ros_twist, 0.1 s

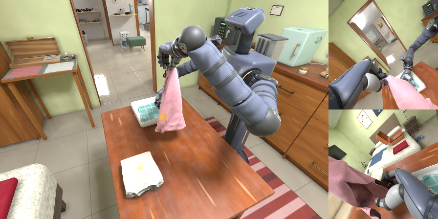R 481 75 187, -9 96 -26, 99 5 -14, 45, tips 15 17 124, 21 76 125, 4 77 125, -12 77 122, -28 80 110. L 483 161 432, 5 -39 -92, -13 91 -39, 0, tips 14 -42 124, 22 -52 126, 3 -45 125, -13 -47 122, -27 -49 109. Base. Camera 645 762 679, -17 -78 -60, -98 22 0

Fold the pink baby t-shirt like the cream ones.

right_twist: {linear: {x: 0.000, y: 0.000, z: 0.000}, angular: {x: 0.00, y: 0.00, z: 0.00}}
right_gripper: {position: 0.037}
right_thumb: {thumb_x: 0.000, thumb_y: 0.010, thumb_z: 0.000}
right_index: {index_x: 0.000, index_y: -0.012, index_z: 0.000}
right_middle: {middle_x: 0.000, middle_y: -0.013, middle_z: 0.000}
right_ring: {ring_x: 0.000, ring_y: -0.012, ring_z: 0.000}
right_little: {little_x: 0.000, little_y: -0.010, little_z: 0.000}
left_twist: {linear: {x: 0.000, y: 0.000, z: 0.000}, angular: {x: 0.00, y: 0.00, z: 0.00}}
left_gripper: {position: 0.000}
left_thumb: {thumb_x: 0.000, thumb_y: 0.000, thumb_z: 0.000}
left_index: {index_x: 0.000, index_y: 0.000, index_z: 0.000}
left_middle: {middle_x: 0.000, middle_y: 0.000, middle_z: 0.000}
left_ring: {ring_x: 0.000, ring_y: 0.000, ring_z: 0.000}
left_little: {little_x: 0.000, little_y: 0.000, little_z: 0.000}
cmd_vel: {linear: {x: 0.000, y: 0.000}, angular: {z: 0.00}}
